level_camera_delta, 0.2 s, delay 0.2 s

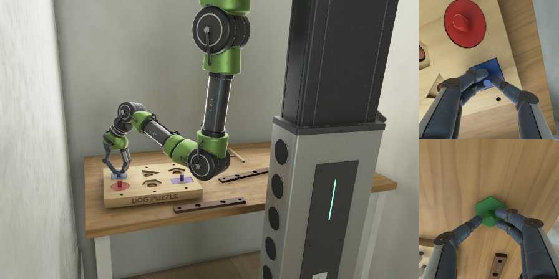R 611 530 1342, 0 100 0, 60 0 -80, 23, tips 0 -21 146, 12 19 146, -12 19 147. L -322 506 1148, 3 100 0, -98 3 18, 6, tips 0 12 145, 12 -11 146, -12 -11 146. Base. Camera 563, 1 31 95, 100 -4 0

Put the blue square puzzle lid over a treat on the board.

R502502500500500500484t500510500i500493500m500492500 L500492499500500500505t500504500i500497500m500496500 B500500500
